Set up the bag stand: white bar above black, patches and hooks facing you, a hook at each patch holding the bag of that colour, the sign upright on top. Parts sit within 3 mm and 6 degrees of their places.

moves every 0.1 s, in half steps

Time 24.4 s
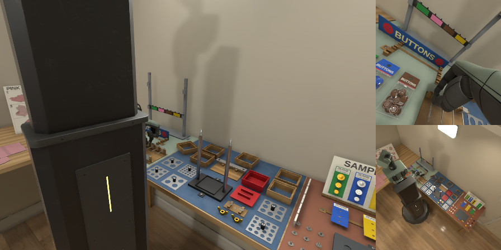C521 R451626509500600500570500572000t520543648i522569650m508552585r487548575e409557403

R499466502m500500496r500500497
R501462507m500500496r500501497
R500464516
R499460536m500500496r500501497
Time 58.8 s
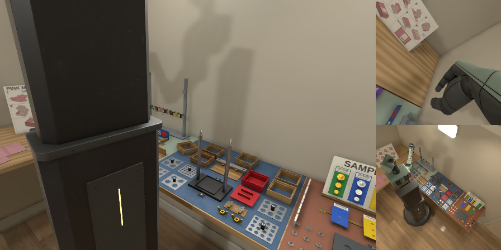C521 R409559582525596514432507573008t519537648i521576650m508552590r487549579e420519471

B454500504
B450500504
B447500504
B443500505
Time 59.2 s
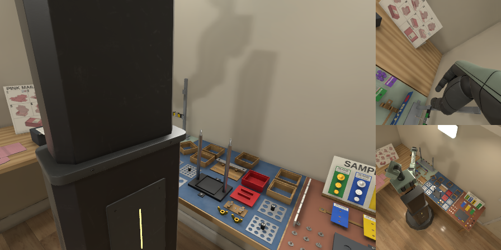C521 R422559565525596514431507572008t519537648i521576650m508552590r487549579e434519455

B441500505
B439500505
B438500505
B437499506
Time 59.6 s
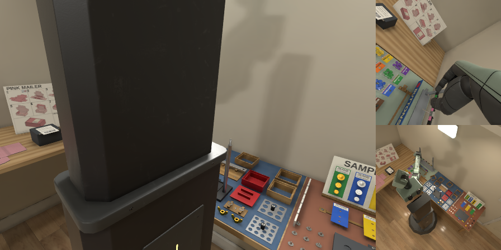C521 R438559545524596514430507571008t519537648i521576650m508552590r487549579e452519435

B437499505
B436500503
B437500503
B439500505
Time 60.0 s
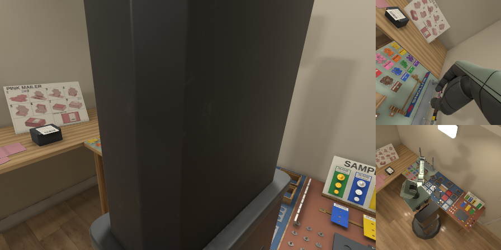C521 R456559525524596515429507570008t519537648i521576650m508552590r487549579e471519415

B441500505
B444500505
B447500505
B450500504
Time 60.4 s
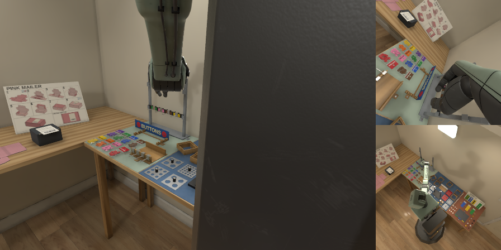C521 R470559509524596515428507569008t519537648i521576650m508552590r487549579e488519397

B454500504
B459500504
B463500503
B468500502
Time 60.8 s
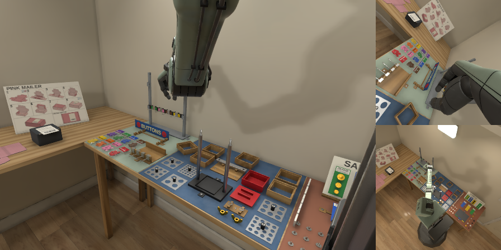C521 R483559493524596516427507568008t519537648i521576650m508552590r487549579e501519384

B474500502
B480500502
B485500501
B491500501
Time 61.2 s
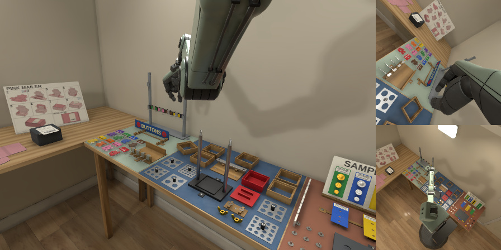C521 R489559487523596516427507568008t519537648i521576650m508552590r487549579e508519377

hold
hold
hold
hold
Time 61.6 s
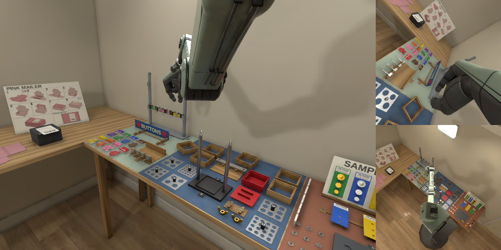C521 R489559486524596516427507567008t519537648i521576650m508552590r487549579e508519377

hold
R504498497t500499500i500501500
R517500489t500503500i500497500
R537502479t500501500i500499500
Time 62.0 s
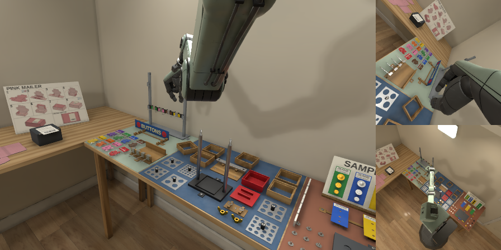C521 R491559485524596516427507568008t519537648i521575650m508552590r487549579e509520376

R559504466499500502500t501505499i501495499m500500498r500500499
R581504455t500501500i500499500m499500500r500500501
R591508450500500504500
R592508448499502506500t500504499i500496499m500500499r500500499
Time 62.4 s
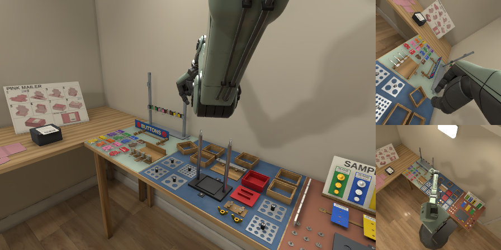C521 R507560476522596516426505568004t520540648i521573650m507552589r487549580e517528369

R591510447497502505500t500500501i500499500m500500501r500499500
R590512449497500505500t500501500i500499500m501500500r500500499
R591512450499500506500t500505499i500495499m500500498r500500498
R593510451499502506500t499500500i500501500m500500501r500500501
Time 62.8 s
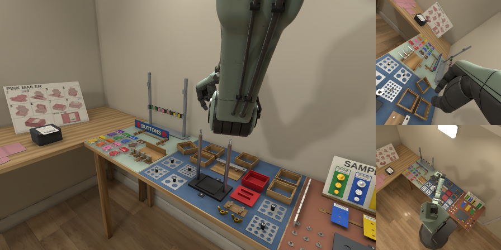C521 R527562465517597516427502568000t520542648i522570649m508552589r487549579e527535360

R592510448498502508500t500503499i500498499m500500499r499500500
R591512447496500507500t500497501i500503501m500500502r500500502
R591512450497500505500i500502501
R591512450499502506500m500500501
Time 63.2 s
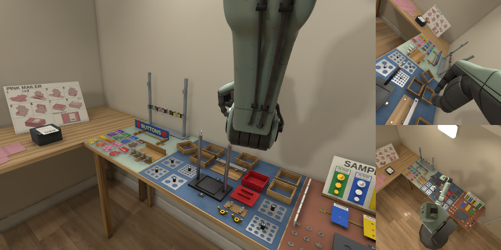C521 R545564454512598515427499568000t520543648i522570649m508552589r486548580e537538353

R590512449498502508500
R590512449498502508500
R590512449498502508500
R590512449497500510500
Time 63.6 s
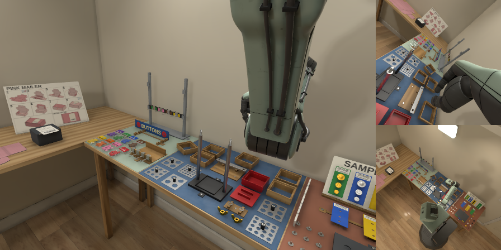C521 R568567441505599514428494569002t520541648i522571650m508552590r487548580e546538347

R590512449499500511500
R591512447499502511500
R589512446499502511500
R589512446499502511500
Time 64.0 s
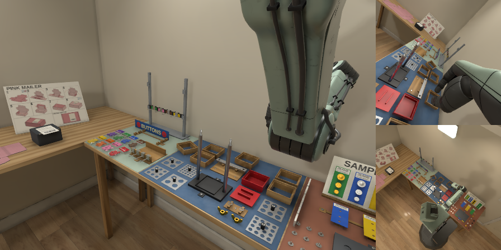C521 R587570429497599514429488570002t520541648i522571650m508552590r487548580e557536343

R591512447499502511500
R589514446498502512500
R588512448498502512500
R581510451497502510500
